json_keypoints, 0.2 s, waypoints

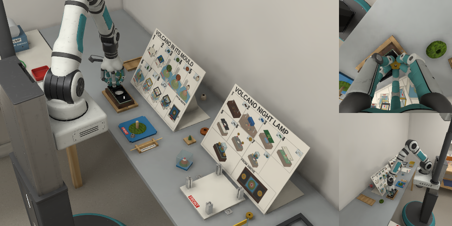R 408 332 924, 0 0 -100, 99 -12 0, 20, tips 0 -17 147, 17 -6 147, 11 14 147, -10 16 147, -17 -5 146. Base. Camera -352 -1268 2196, 43 64 -64, 83 -55 0
{"arm": {"points": [408.0, 331.5, 1043.5, 388.7, 334.3, 923.5, 428.2, 329.5, 923.6], "thumb": [0.0, -17.1, 146.6], "index": [16.7, -6.0, 146.8], "middle": [10.6, 14.3, 146.8], "ring": [-10.4, 15.7, 146.8], "little": [-17.1, -5.0, 146.1]}, "base": [0.0, 0.0, 0.000]}

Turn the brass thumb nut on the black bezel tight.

{"arm": {"points": [408.2, 332.2, 1044.5, 396.5, 335.7, 924.4, 420.6, 328.9, 924.5], "thumb": [0.0, -7.9, 141.9], "index": [4.2, 1.5, 139.4], "middle": [1.8, 3.8, 139.6], "ring": [-1.6, 2.6, 138.8], "little": [-3.3, -3.4, 139.1]}, "base": [-0.1, 0.1, 0.000]}
